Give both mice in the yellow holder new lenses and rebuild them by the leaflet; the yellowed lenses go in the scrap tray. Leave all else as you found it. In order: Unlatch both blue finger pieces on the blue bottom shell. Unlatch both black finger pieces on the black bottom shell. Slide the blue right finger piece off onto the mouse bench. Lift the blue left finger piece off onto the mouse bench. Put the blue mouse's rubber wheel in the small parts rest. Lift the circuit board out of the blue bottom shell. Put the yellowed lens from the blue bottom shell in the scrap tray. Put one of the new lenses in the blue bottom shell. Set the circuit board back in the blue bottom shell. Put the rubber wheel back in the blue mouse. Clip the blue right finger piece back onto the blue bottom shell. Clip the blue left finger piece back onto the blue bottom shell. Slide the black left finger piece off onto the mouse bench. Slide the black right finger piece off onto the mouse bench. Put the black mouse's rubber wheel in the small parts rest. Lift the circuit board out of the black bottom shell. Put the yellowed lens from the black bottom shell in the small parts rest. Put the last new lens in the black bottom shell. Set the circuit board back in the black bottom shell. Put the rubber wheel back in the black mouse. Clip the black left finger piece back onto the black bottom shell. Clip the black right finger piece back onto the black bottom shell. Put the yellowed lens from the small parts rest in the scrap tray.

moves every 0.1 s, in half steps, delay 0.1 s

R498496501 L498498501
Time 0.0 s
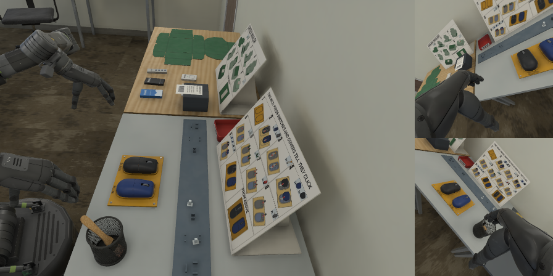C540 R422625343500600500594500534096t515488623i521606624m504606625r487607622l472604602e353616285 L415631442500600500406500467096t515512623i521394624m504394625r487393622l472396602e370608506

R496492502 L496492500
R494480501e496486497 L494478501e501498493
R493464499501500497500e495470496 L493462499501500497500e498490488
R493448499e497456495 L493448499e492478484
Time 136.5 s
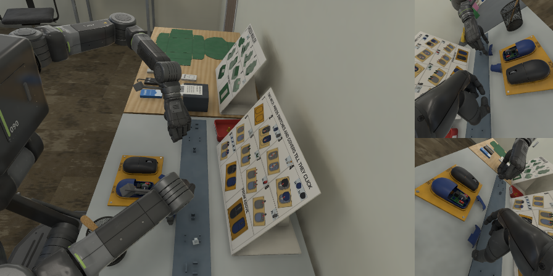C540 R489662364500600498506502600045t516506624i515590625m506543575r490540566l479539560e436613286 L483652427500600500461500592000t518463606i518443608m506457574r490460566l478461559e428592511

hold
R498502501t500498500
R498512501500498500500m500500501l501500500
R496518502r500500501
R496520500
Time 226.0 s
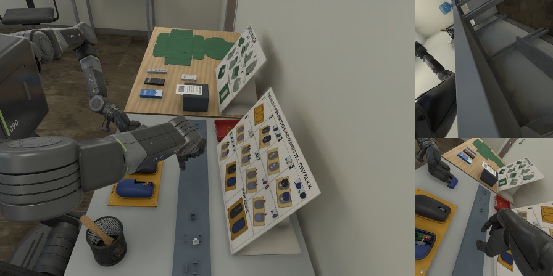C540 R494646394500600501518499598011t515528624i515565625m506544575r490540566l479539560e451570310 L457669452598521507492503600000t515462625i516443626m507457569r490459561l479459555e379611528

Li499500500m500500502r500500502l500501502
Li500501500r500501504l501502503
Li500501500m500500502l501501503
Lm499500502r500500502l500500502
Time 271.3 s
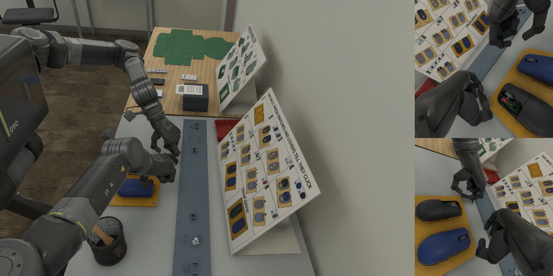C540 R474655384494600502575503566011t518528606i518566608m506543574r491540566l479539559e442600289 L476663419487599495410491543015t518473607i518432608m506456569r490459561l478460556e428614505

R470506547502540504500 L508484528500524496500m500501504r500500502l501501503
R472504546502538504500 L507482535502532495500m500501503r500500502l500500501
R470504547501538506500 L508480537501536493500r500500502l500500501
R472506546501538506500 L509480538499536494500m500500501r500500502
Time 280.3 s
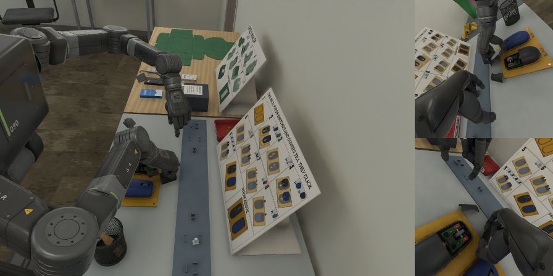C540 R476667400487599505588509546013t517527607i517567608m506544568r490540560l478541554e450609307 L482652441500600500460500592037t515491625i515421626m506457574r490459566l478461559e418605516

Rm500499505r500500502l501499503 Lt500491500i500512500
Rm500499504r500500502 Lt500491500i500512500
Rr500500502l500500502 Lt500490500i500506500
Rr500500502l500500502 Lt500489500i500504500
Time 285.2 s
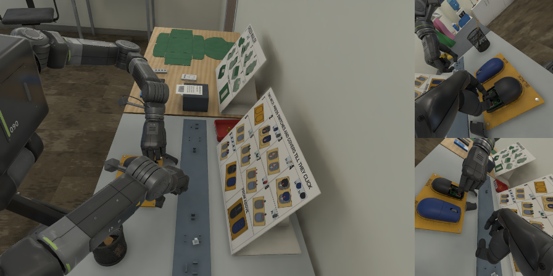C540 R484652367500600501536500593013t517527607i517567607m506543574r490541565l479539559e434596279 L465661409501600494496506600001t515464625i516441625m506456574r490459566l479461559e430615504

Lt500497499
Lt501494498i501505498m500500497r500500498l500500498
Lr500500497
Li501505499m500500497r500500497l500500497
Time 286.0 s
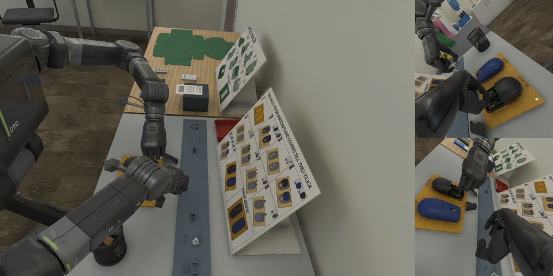C540 R484652367500600501536500593013t517527607i517567607m506543574r490541565l479539559e434596279 L465661409501600494496506600000t515461624i516443625m506456569r490460561l478460555e430615504

L498480501m500500498r500499499l500499498
L498476501
L498472501
L508476507
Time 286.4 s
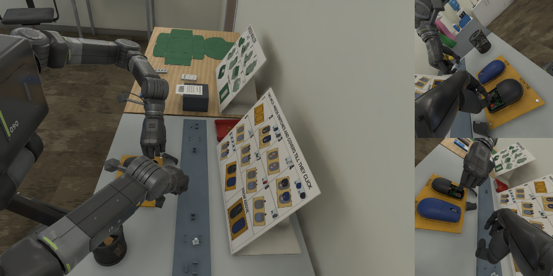C540 R484652367500600501536500593013t517527607i517567607m506543574r490541565l479539559e434596279 L465657409501600494496506600000t515461624i516443626m506456567r490459560l478459553e430613504

L528486519t501496499l501500501
L552498534
L572504548i500504499m500500501
L585504555
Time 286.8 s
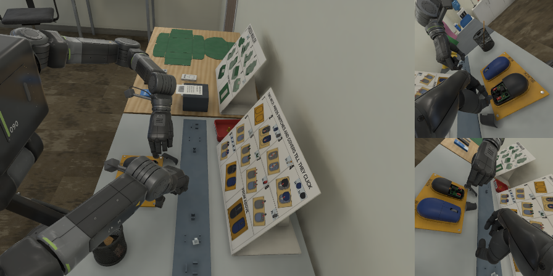C540 R484652367500600501536500593013t517527607i517567607m506543574r490541565l479539559e434596279 L475656415501600494496506600000t515461624i516443626m506456567r490459560l479459554e430612504

L589504557500502500500t500497499i500503499r500500501
L589504557m500500501l500501501e519494481
L589504557t500498499i500502499m500500502r500500502l500501502e524492476
L580506553e525492474
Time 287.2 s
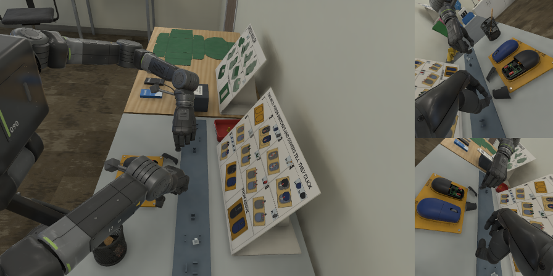C540 R484652367500600500536500593013t517527607i517567607m506543574r490541565l479539559e434596279 L493657426500600494497506600000t515461624i516443626m507456569r490459561l479460555e434612500

L563508542t501497499i501503499e522500473
L542506528t501495499i501505499
L518504513499502498500m500500498r500500498l500500499
Li501505498l500499498
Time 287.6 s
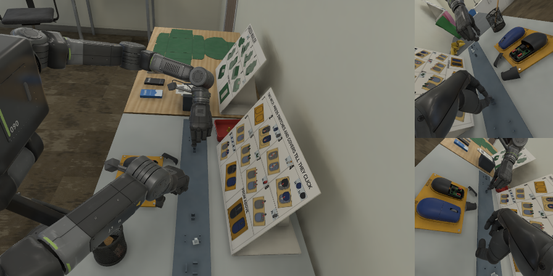C540 R484652367500600500536500593013t517527607i517567607m506543574r490541565l479539559e434595279 L502659432500600494497506600000t515461624i516443626m507456569r490459562l479460556e437612497

Lm500500498
Li500504499
Li500505499
L497504499503498501500t501495498
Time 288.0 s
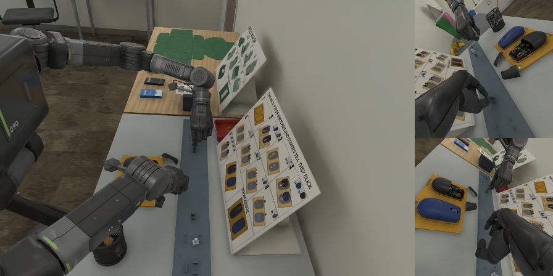C540 R484652367500600500536500593013t517527607i517567607m506543574r490541565l479539559e434595279 L502659432501600493498507600000t515461624i516443626m507456567r490459560l478459554e437612496

L497512499t501496499
L499516498t501497499i501504499
L500516500i500503499m500500501r500500501l501501501
L498512501t500498499i500502499m500500502r500500502l501501502
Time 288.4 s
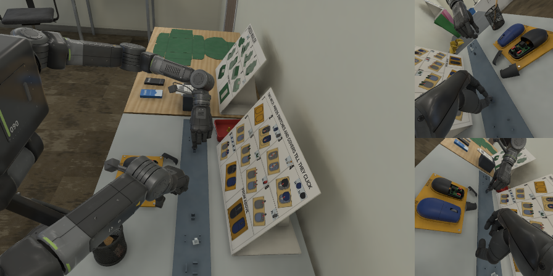C540 R484652367500600500536500593013t517527607i517567607m506543574r490541565l479539559e434595279 L502661432500600494497506600000t515461624i516443626m507456567r490459560l478459554e437613496

L498512501i500501499m500500503
Lt500498500r500500502l500500502
Lt501495499i501505499r500500501l500500501
Lt501494499m500500499r500500499l500500499
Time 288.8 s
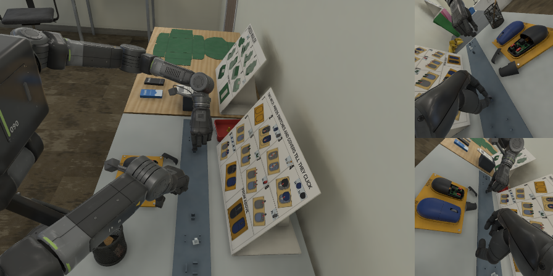C540 R484652367500600500536500593013t517527607i517567607m506543574r490541565l479539559e434595279 L502664432500600494497506600000t515462624i516442625m507456570r490459562l479460557e437614495

Li501506498m500500498r500500498
Lm500500497r500500498l500499498
Lt500498499i500502499m500500499l500499500
Lt500500499i500500501m500500502r500500501l500500501
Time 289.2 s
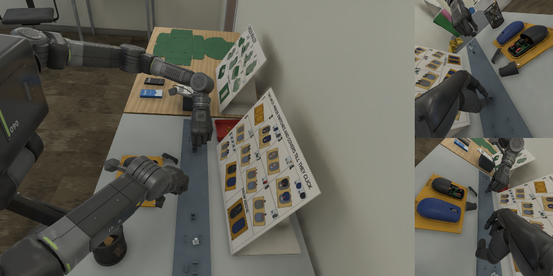C540 R484652367500600500536500593013t517527607i517567607m506543574r490541565l479539559e434595279 L502664432500600494497506600000t515461625i516443625m507456568r490459561l478460555e437614495

Lt500501500i500499501m500500502
Lt500502500i500499500
Lt500502500i500498499
Lt500503500i500497499
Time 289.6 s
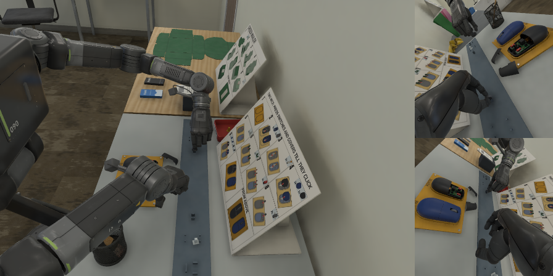C540 R484652367500600500536500593013t517527607i517567607m506543574r490541565l479539559e434595279 L502664432500600494497506600000t515463624i516442626m507456570r490459562l478460556e437614495

Lt500505500i499496500m500500502r500500502l500500501
Ll500500502
Lm500500502r500500502
Lm499500502r500500502
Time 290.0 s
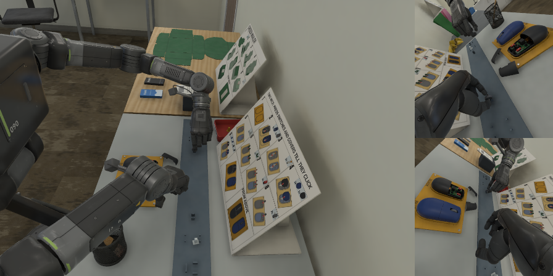C540 R484652367500600500536500593013t517527607i517567607m506543574r490541565l479539559e434595279 L502664432500600494497506600006t515468624i515438626m507456572r490459564l478460558e437614495

L498490501l501500501
L498474501i500501500m500500502
L498468501r500501501
L497478499l500501501
hold
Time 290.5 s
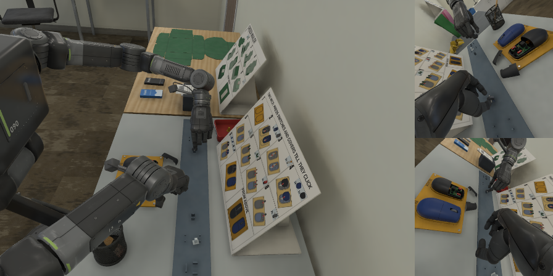C540 R484652367500600500536500593013t517527607i517567607m506543574r490541565l479539559e434595279 L502660433500600494497506600006t515468624i515438626m506456574r490459565l479460559e437613496

hold
hold
L475496486t500503500i500497500
L449496472503500501500
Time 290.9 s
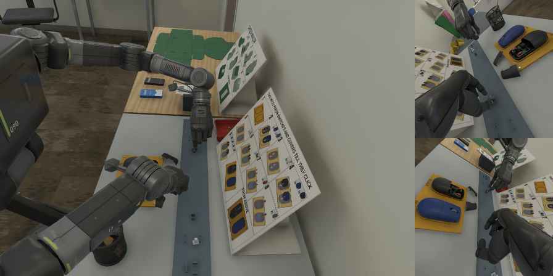C540 R484652367500600500536500593013t517527607i517567607m506543574r490541565l479539559e434595279 L502659432500600494497506600006t515468624i515438626m507456574r490460566l479461559e437612496

L423496457t500503500e479496529
L407494447503500501500
L397492441
L396492439502500499500
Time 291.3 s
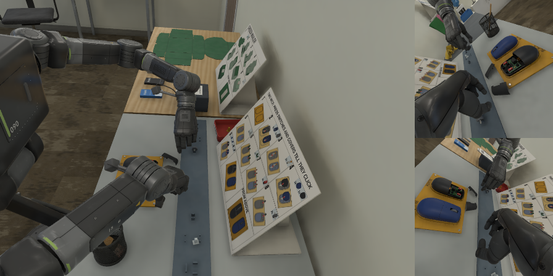C540 R484652367500600500536500593013t517527607i517567607m506543574r490541565l479539559e434596279 L486659423500600496497504600010t515471624i515436626m507456574r490460566l479461559e433612501

L397494441503500501500
L401496444503502501500
L414500452e500500500
L433506463
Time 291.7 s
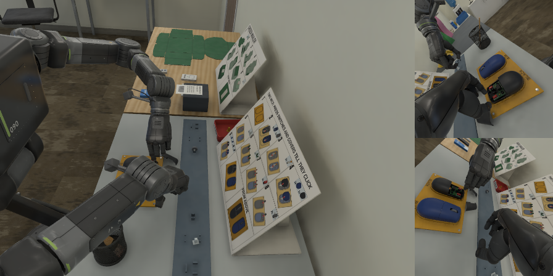C540 R484652367500600501536500593013t517527607i517567607m506543574r490541565l479539559e434596279 L467658412500600498498502600011t515471624i515436626m507456574r490460566l479461559e431613504

L463504481
L485502492500500500500
hold
hold
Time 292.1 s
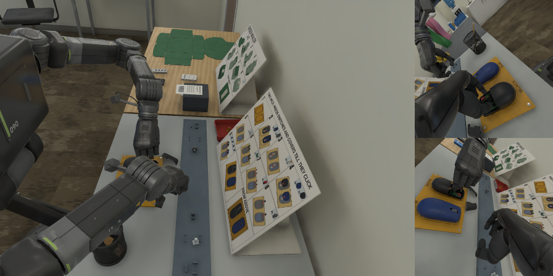C540 R484652367500600500536500593013t517527607i517567607m506543574r490541565l479539559e434596279 L460659408500600498498502600011t515471624i515436626m507456574r490460566l479461559e431613503

hold
L498504501
L500512500
L500516500
L500514500499500503500
